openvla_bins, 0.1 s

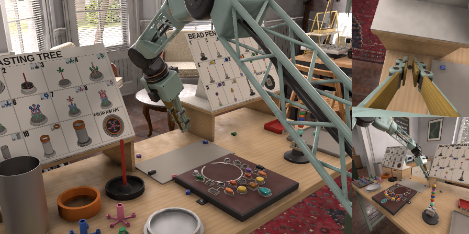R 28 28 1401, 37 71 60, 65 26 -71, 12. Base. Camera 559, -2 -94 -34

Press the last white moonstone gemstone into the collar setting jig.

135 128 112 128 131 130 10 128 128 128
